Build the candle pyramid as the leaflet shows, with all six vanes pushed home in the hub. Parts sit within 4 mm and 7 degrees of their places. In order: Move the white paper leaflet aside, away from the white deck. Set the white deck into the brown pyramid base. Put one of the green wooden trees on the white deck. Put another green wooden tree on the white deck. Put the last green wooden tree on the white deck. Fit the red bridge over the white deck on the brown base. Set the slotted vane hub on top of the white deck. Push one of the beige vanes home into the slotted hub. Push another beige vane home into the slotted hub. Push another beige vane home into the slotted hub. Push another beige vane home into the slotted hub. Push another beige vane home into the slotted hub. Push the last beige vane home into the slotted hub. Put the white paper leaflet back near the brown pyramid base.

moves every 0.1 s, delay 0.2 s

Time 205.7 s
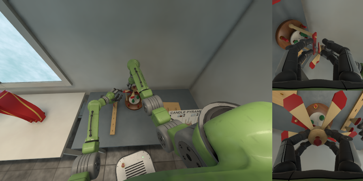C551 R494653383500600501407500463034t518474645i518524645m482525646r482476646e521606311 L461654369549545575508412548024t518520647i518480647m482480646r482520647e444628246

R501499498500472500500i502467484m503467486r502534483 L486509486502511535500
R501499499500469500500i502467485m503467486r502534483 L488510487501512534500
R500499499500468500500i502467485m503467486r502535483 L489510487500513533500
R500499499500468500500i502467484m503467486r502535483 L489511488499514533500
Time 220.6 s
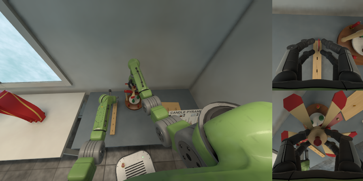C551 R494653383499600498579500438034t519474645i518524645m482525646r482476646e521611314 L443684373497582557600500506015t518516646i518485646m482485646r482516646e447627259

Rt499524491i502467485m502467486r502534484 L500507501t500493497i500510496m500510496r500489496
Ri502467485m502466486r502535483 L500504500t500499500i500501500m500501500r500500501
Ri502467485m502466486r502535483 L500502500t500496499i500506498m500506498r500495498
Ri502467485m502466486r502535483 Lt500504502i500492503m500492503r500507503
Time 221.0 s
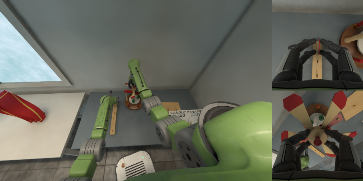C551 R495653383499600498579500438034t519474645i518524645m482525646r482476646e521611314 L443689375497582558600500506006t518512644i518491644m482491644r482510644e447627261

Ri502467485m502467486r502534483 Lt500503502
Ri502467485m502467486r502534483 Lm500493503
Ri502467485m502467486r502534484 Lm500497501
Ri502467485m502467486r502534484
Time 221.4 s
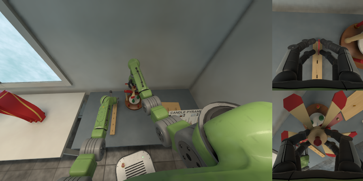C551 R494653383499600498579500438034t519474645i518524645m482525646r482476646e521611314 L443690375497582557600500506013t518515646i518486646m482486646r482515646e447627262

Ri502467485m502467486r502534484
Ri502467485m502467486r502534483
Ri502467485m502467486r502534483 Lt500498500i500501500m500502500r500498500
Ri502467485m502467486r502534484 L500499499500499499500t500496499i500504499m500505499r500496499
Ri502467485m502467486r502534484 L500498498t500498500i500501500m500501500r500499500
Ri502467485m502467486r502534484 Lt500495500i500504500m500505500r500496500
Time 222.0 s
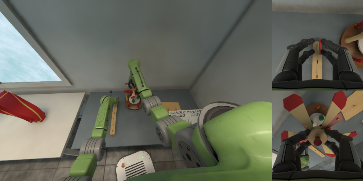C551 R495653383499600498579500438034t519474645i518524645m482525646r482476646e521611314 L443690375497582557600500506015t518515647i518484646m482485647r482515646e447627262

Ri502467485m502467486r502534483 Li500503501
Ri502467485m502467486r502534483 Lt500495500i500504500m500504500r500496500
Ri502467485m502467486r502534484 Lt500495500i500504500m500505500r500496500
Ri502467485m502467486r502534484 Lt500495500i500505500m500505500r500496500
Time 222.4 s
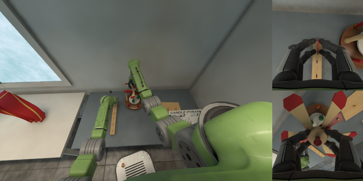C551 R495653383499600498579500438034t519474645i518524645m482525646r482476646e521611314 L443690375497582557600499506006t518510647i518488647m482489646r482512646e447627262

Ri502467485m502467486r502534484 Lt500496500r500496500
Ri502467485m502467486r502534483 Lt500500499i500499500m500500499r500498500
Ri502467485m502467486r502534483 Lt500494497i500508496m500508496r500493497
Ri502467485m502467486r502534484 Lt500489494i500516492m500516492r500485493
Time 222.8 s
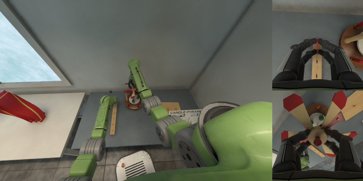C551 R494653383499600498579500438034t519474645i518524645m482525646r482476646e521611314 L443690375497582557600499506001t518507647i518490647m482492647r482509647e447627262

Ri502467485m502467486r502534484 Lt500484492i500522489m500522489r500480489
Ri502467485m502467486r502534484 L500498499
Ri502467485m502467486r502534483 L500490499m500520490
Ri502467485m502467486r502534483 L500479499500500499500t500486493
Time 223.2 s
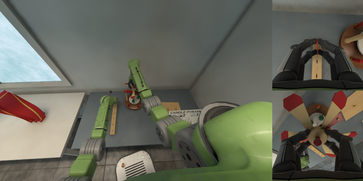C551 R495653383499600498579500438034t519474645i518524645m482525646r482476646e521611314 L443690374497582557600499506000t518505646i518492646m482494646r482507646e447627262

Ri502467485m502467486r502534484 L502468498501497495500
Ri502467485m502467486r502534484 L503461497502494489500e497496496
Ri502467485m502467486r502534484 L506456496503490480500e495497494
Ri502467485m502467486r502534483 L508453495503486473500
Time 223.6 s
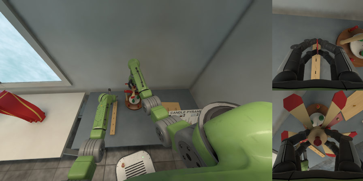C551 R495653383499600498579500438034t519474645i518524645m482525646r482476646e521611314 L443680374499581558599495509000t518505646i518492646m482494646r482507646e447626261

Ri502467485m502467486r502534483 L509456494503484468500
Ri502467485m502467486r502534484 L510462493502484467500
Ri502467485m502467486r502534484 L510469493501485467500
Ri502467485m502467486r502534484 L510474494501485467500
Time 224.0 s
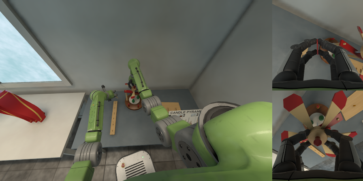C551 R495653383499600498579500438034t519474645i518524645m482525646r482476646e521611314 L447662372518575563586457527000t518505646i518492646m482494646r482507646e445624257

Ri502467485m502467486r502534483 L511482494500486466500
Ri502467485m502467486r502534483 L511489493500487466500
Ri502467485m502467486r502534484 L512495493499488466500
Ri502467485m502467486r502534484 L513500494499488466500
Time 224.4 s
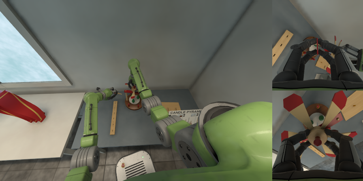C551 R495653383499600498579500438034t519474645i518524645m482525646r482476646e521611314 L452652370537562570549424542000t518505646i518492646m482494646r482507646e443624252

Ri502467485m502467486r502534484 L519503498498490467500
Ri502467485m502467486r502534483 L526505501497492470500
Ri502467485m502467486r502534483 L528504505498495480500
Ri502467485m502467486r502534484 L524503506500498490500
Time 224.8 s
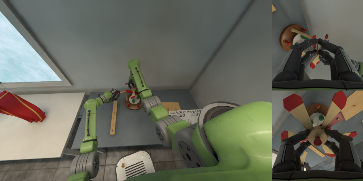C551 R495653383499600498579499438034t519474645i518524645m482525646r482476646e521611314 L461652370551540576496413549000t518505646i518492646m482494646r482507646e444627246

Ri502467485m502467486r502534484 L516501505
Ri502467485m502467486r502534484 L509500502
Ri502467485m502467486r502534484
Ri502467485m502467486r502534484
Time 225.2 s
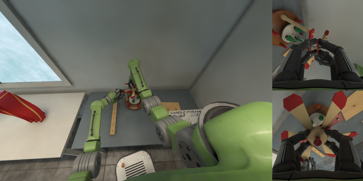C551 R494653383499600498579500438034t519474645i518524645m482525646r482476646e520611314 L468653372553536577487414549000t518505646i518492646m482494646r482507646e445628247

Ri502467485m502467486r502534484
Ri502467485m502467486r502534484
Ri502467485m502467486r502534484
Ri502467485m502467486r502534484
Ri502467485m502467486r502534484
Ri502467485m502467486r502534484
Ri502467485m502467486r502534484
Ri502467485m502467486r502534484 L501499499501500502500
Ri502467485m502467486r502534484 L502500498502501504500
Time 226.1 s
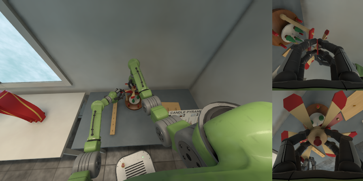C551 R494653383499600498579500438034t519474645i518524645m482525646r482476646e521611314 L468653372553536577488414549000t518505646i518492646m482494646r482507646e445628247

Ri502467485m502467486r502534484 L504500499
Ri502467485m502467486r502534484 L505500500501501502500
Ri502467485m502467486r502534484 L505500501
Ri502467485m502467486r502534484 L504500501
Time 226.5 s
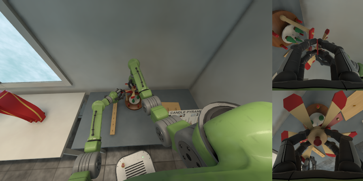C551 R494653383499600498579500438034t519474645i518524645m482525646r482476646e521611314 L469653372553536577491412547000t518505646i518492646m482494646r482507646e445628247

Ri502467485m502467486r502534484 L504499500
Ri502467485m502467486r502534484 L504499500
Ri502467485m502467486r502534484 L504499500
Ri502467485m502467486r502534484 L504500501
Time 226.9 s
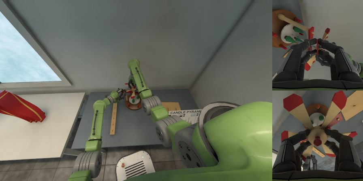C551 R495653383499600498579500438034t519474645i518524645m482525646r482476646e521611314 L471653373553536577492412547000t518505646i518492646m482494646r482507646e446628248

Ri502467485m502467486r502534484 L505500501
Ri502467485m502467486r502534484 L505500501
Ri502467485m502467486r502534484 L505500501
Ri502467485m502467486r502534483 L505500501
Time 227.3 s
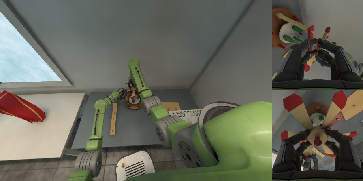C551 R494653383499600498579500438034t519474645i518524645m482525646r482476646e521611314 L473654374553536577492412547000t518505646i518492646m482494646r482507646e446628248

Ri502467485m502467486r502534483 L504500500
Ri502467485m502467486r502534484
Ri502467485m503467486r502534484
Ri502467485m503467486r502534484
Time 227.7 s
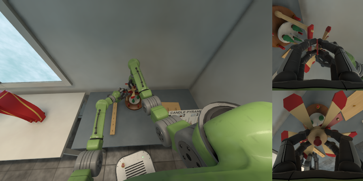C551 R495653383500600498579499438034t519474645i518525645m482525646r482476646e521611314 L474654374553536577492412547000t518505646i518492646m482494646r482507646e446627249

Ri502467485m503467486r502534484
Ri502467485m503467486r502534484 L502499500
Ri502467485m503467486r502534484 L503499500
Ri502467485m503467486r502534484
Ri503467485m503467486r502534484
Ri503467485m503467486r503534484
Ri503467485m503467486r503534484
Ri503467485m503467486r503534484 Lt500489495i500517492m500516493r500484492
Ri503467485m503467486r503534484 Lt500496498i500507497m500506497r500494497
Ri503467485m503467486r503534484 Lt500501500i500499500m500499500r500501500
Ri503467485m503467486r503534484 Lt500501500m500499500r500501500
Ri503467485m503467486r503534484 Lt500502500i500498500m500498500r500501500
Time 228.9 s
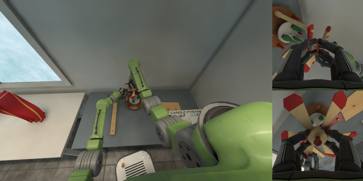C551 R495653383500600499579499438034t519474645i518525645m482525646r482476646e521611314 L475654374553536577492412547000t518506646i518492646m482493646r482508646e447627249

Ri503467485m503467486r503534484 Lt500502500i500498500m500498500r500502500
Ri503467485m503467486r503534484 Lt500506500i500495500m500495500r500505500
Ri503467485m503467486r503534484 Lt500507500i500494500m500494500r500507500
Ri503467485m503467486r503534484 Li500496500r500505500
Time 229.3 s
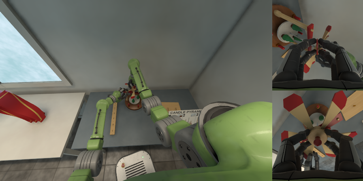C551 R494653383499600498579500438034t519474645i518524645m482525646r482476646e520611314 L475654374553536577492412547005t518509647i518488646m482490646r482511646e446627249

Ri503467485m503467486r503534484
Ri503467485m503467486r503534484 Lm500498500
Ri503467485m503467486r503534484
Ri503467485m503467486r503534484
Ri503467485m503467486r503534484
Ri503467485m503467486r503534484
Ri503467485m503467486r503534484
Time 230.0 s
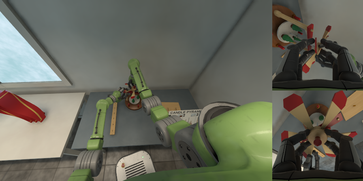C551 R494653383499600498579500438034t519474645i518524645m482525646r482476646e521611314 L475654375553536577492412547015t518515646i518484646m482485646r482515646e446627249

Ri503467485m503467486r503534484 L492499496
Ri503467485m503467486r503534484 L483498492
Ri503467485m503467486r503534484 L477496488
Ri503467485m503467486r503534484 L474495485
Ri503467485m503467486r503534484 L469491479
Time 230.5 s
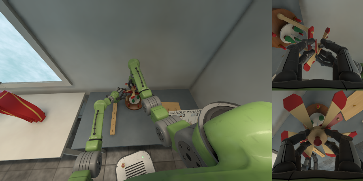C551 R494653383499600498579500438034t519474645i518524645m482525646r482476646e520611314 L470653373553536577492412547015t518515646i518484646m482485646r482515646e446628248

Ri503467485m503467486r503534484 L466489473
Ri503467485m503467486r503534484 L467488472
Ri503467485m503467486r503534483 L469487473e498501485
R500499499500509500500i503467485m503467486r503534483 L475489479e498502490
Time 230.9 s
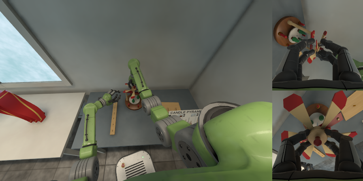C551 R495653383499600498579499438034t519474645i518524645m482525646r482476646e521611314 L456649362553536577492412547015t518515646i518484646m482485646r482515646e444628239

R500499499500519500500i503467485m503467486r503534484 L482493485
R500499499500525500500i503467485m503467486r503534484 L491497492
R500499499500526500500i503467485m503467486r503534484e500500499
R500499499500524500500i503467485m503467486r503534484 L501499499
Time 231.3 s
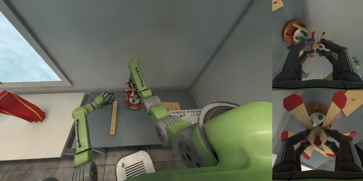C551 R494653383499600498567499426034t519474645i518524645m482525646r482476646e521610314 L448646356553536577492412547015t518515646i518484646m482485646r482515646e444628236

R501499499500521500500i503467485m503467486r503534484
R501499498500513500500i503467485m503467486r503534483
Ri503467485m503467486r503534483
Ri503467485m503467486r503534484
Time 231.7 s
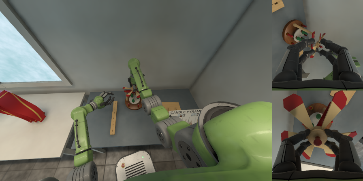C551 R494653383499600499539499408034t519474645i518524645m482525646r482476646e521610314 L448646356553536577492412547015t518515646i518484646m482485646r482515646e444628236

R500499499i503467485m503467486r503534484
Rt499519493i502473489m503473490r502528488
Rt500507498i501489497m501489497r501511497
Rt500499500i500500501m500500501r500499500
Rt500499500i500501500m500501500
Rt500499500i500501500m500501500r500499500
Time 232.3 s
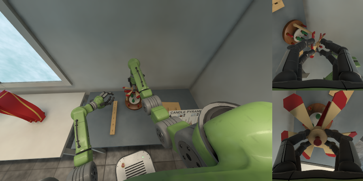C551 R494653383499600499538499407036t519473645i518525645m482526646r482475646e521609314 L448646356553536577492412547015t518515646i518484646m482485646r482515646e444628236

Rt500499500i500501500m500502500r500499500
Rt500495500i500505500m500505500r500495500
Rt500487501i500513500m500513500r500487500
Rt500486501i500515500m500514500r500485500
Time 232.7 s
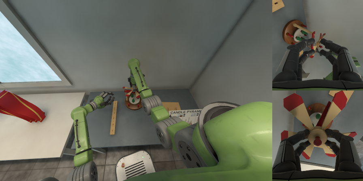C551 R494653383499600499538499407040t519471646i518528646m482528646r482472646e521609314 L448646356553536577492412547015t518515646i518484646m482485646r482515646e444628236

Rt500492500i500510500m500510500r500490500
Rt500498500m500504500
hold
hold
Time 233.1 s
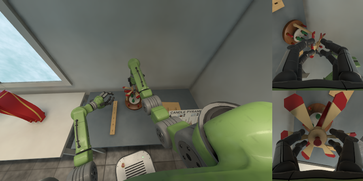C551 R494653383499600499538499407066t519459646i518541646m482541647r482459646e521609314 L448646356553536577492412547015t518515646i518484646m482485646r482515646e444628236

R500490499
R500479499
R501471498502500501500
R502469495504500501500
R504467489513500504500e508499477 Le499501502
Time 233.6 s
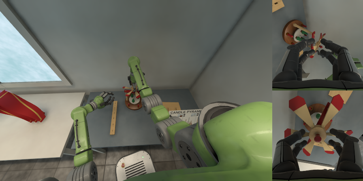C551 R494647383499600499538500407066t519459646i518541646m482541647r482459646e521607314 L448646356553536577492412547015t518515646i518484646m482485646r482515646e444628236

R506464483523500508500e514517458
R508462478529500510500
R508463477530500510500
R507470481524500509500
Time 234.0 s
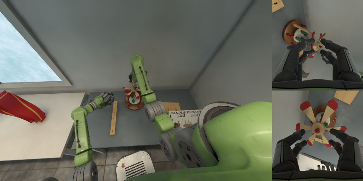C551 R496634379491597523537525410066t519459646i518541646m482541647r482459646e524609304 L448646356553536577492412547015t518515646i518484646m482485646r482515646e444629236

R505481488517500506500
R502491495509500503500
R500497499
hold
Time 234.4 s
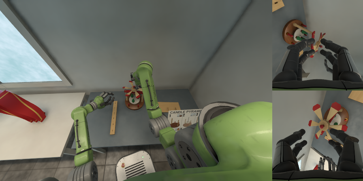C551 R498622374481583552532555423066t519459646i518541646m482541647r482459646e529621289 L447646356553536577492412547015t518515646i518484646m482485646r482516646e443629237

hold
L505505498506504507500t500498500i500502500m500501500r500499500
L509513499513508515500t500495500i500504500m500504500r500496500
L512519500517510521500i500504500
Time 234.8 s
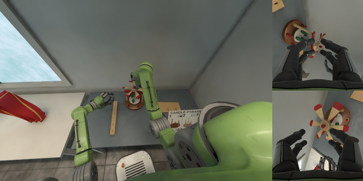C551 R498622373480583552532556424066t519459646i518541646m482541647r482459646e530622287 L448646356553536577493412547015t518515646i518484646m482485646r482515646e444629236

L513520501520511523500t500495500i500505500m500504500
L515521500521512524500t500495500i500505500m500504500r500496500
R500499499 L515522500521512525500t500495500i500505500m500504500r500496500
L514522500521511525500t500495500i500505500m500504500
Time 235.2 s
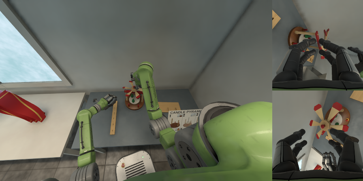C551 R498622374480583552532556424066t519459646i518541646m482541647r482459646e530622288 L453654357554533577526406522005t518509647i518489646m482488646r482512646e444632236

L514522500521511525500t500497500i500505500m500504500r500496500
L514522500522511525500m500504501r500496501
L515521501522511525500m500504500r500496500
L516522501522510525500t500496498i500506497m500503498r500497498
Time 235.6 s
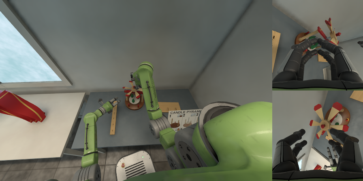C551 R498622373480583552532556424066t519459646i518541646m482541647r482459646e530622288 L460665357556528578562423483000t518506647i518493648m482493647r482508647e445637235

L517522503522510525500t500495498i500507497m500505497r500496497
L517522505522509525500i500508497r500496498
L519522507522509525500t500495498m500505498r500495498
L521521510521508524500
